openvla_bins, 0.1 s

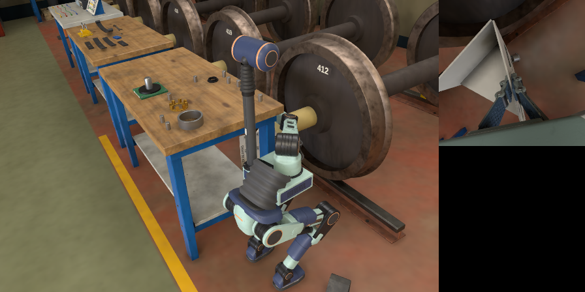R 316 -79 2474, 35 65 67, 23 64 -73, 2. Base. Camera 1730, -9 -83 -55

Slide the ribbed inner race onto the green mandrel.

128 127 127 126 130 128 0 128 128 128
